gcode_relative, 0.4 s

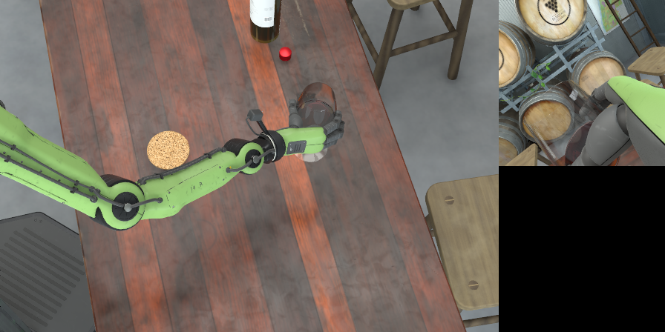R 579 -595 203, 89 19 -41, 20 -98 -1, 85, tips 14 -10 124, 20 89 125, 3 91 125, -13 87 122. Camera -234 -910 1750, 37 22 -90, 52 -86 0

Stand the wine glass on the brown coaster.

G91 G1 X-25.6 Y47.9 Z5.4 A-0.1 B0.0 C7.8 S69.6
